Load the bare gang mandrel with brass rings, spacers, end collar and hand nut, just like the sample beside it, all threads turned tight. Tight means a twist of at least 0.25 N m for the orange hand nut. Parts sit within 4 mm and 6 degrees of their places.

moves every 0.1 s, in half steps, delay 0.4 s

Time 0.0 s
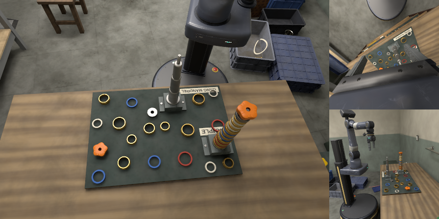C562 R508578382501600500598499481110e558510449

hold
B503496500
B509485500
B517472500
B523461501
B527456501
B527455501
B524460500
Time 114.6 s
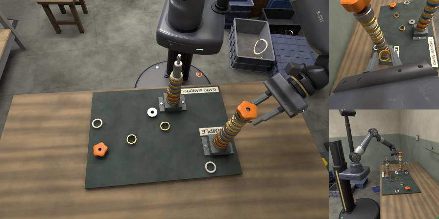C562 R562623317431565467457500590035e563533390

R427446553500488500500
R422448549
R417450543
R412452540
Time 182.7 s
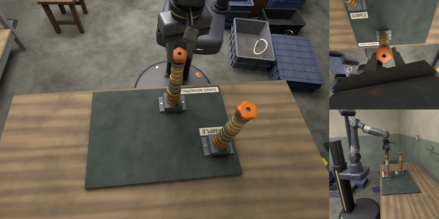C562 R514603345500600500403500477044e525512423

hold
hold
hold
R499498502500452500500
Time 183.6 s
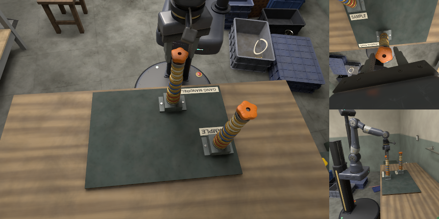C562 R514603345500600500412500452054e525512423

R500500500500386500500
R500498500500384500500
R499498502502384501500
R497500501502384501500
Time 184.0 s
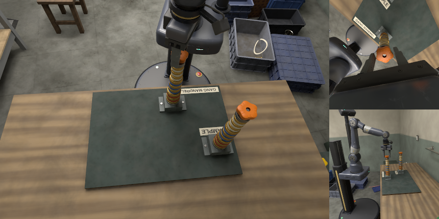C562 R514603345500600500481500402054e525512423

R499500502500384500500
R499500502501386498500
R499498502503386499500
R500498500500386500500
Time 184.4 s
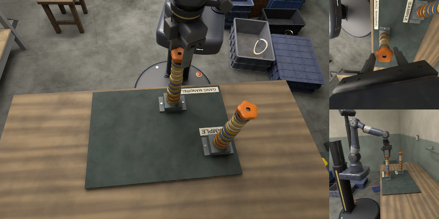C562 R514603345500600500564500423054e525512423

R500500500500386500500
R499500502500386500500
R499500502502384501500
R499500502502384501500
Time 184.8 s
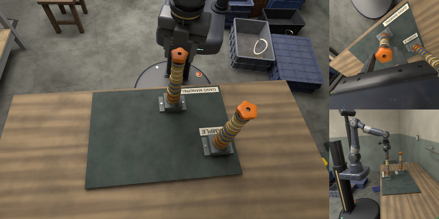C562 R514603345500600500599500489054e525512423

R500500500500386500500
R499498502500386500500
R499498502500384500500
R499500502502384501500
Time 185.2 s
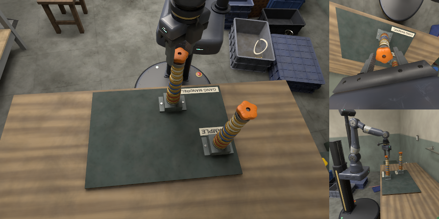C562 R514603345500600500572500569054e525512423

R499500502502386501500
R500498500501384498500
R500498500501386498500
R499500502500392500481
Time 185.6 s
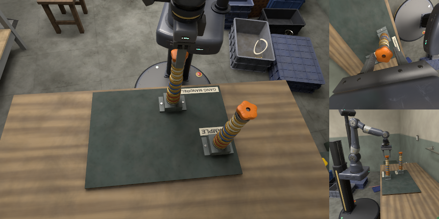C562 R514603345500600500483500599054e525512423

R499500502500434500500
R499500502500476500500
hold
hold
